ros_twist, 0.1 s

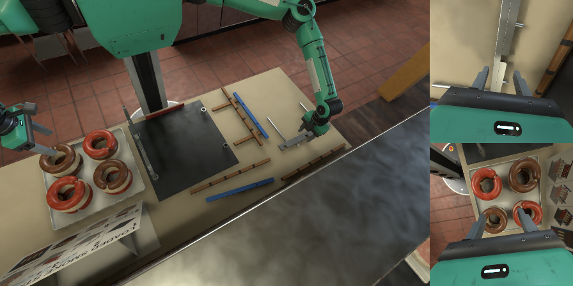R 390 -402 255, 0 26 -96, 100 2 1, 70. L 656 547 39, 0 0 -100, 100 2 0, 54. Base. Camera 885 -121 864, -39 27 -88, 45 89 7

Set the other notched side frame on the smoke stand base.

right_twist: {linear: {x: 0.000, y: 0.000, z: 0.000}, angular: {x: 0.00, y: 0.00, z: 0.00}}
right_gripper: {position: 0.070}
left_twist: {linear: {x: -0.019, y: 0.020, z: -0.064}, angular: {x: 0.00, y: -0.06, z: 0.00}}
left_gripper: {position: 0.054}
cmd_vel: {linear: {x: 0.000, y: 0.000}, angular: {z: 0.00}}
